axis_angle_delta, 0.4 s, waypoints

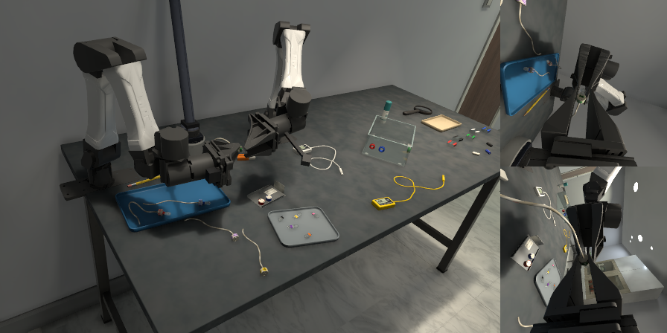R 299 -34 174, 10 99 2, 2 -2 100, 16. L 326 -11 176, -3 -99 -16, 7 -16 98, 22. Camera 941 -508 634, -65 54 -54, 57 81 12

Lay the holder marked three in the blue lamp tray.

right position: 0.4 -1.2 1.3; rotation: -0.59 -0.80 0.09 8.9; gripper: 1.1
left position: 0.9 1.1 1.3; rotation: 0.47 0.44 0.76 7.0; gripper: 2.3
